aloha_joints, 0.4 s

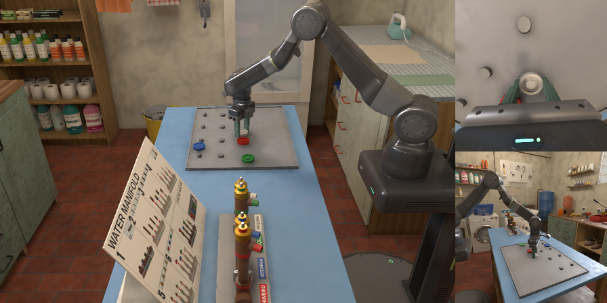R joints 26 60 66 0 54 14, 581 -325 23, 0 0 -100, -64 -77 0, 45. Torso joints 496. Base. Camera 602 1077 791, 2 -85 -52, -100 -1 -3
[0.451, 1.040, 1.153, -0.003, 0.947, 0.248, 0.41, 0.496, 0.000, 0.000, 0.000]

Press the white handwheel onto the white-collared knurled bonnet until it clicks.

[0.450, 1.024, 1.153, -0.003, 0.963, 0.249, 0.32, 0.496, 0.000, 0.000, 0.000]
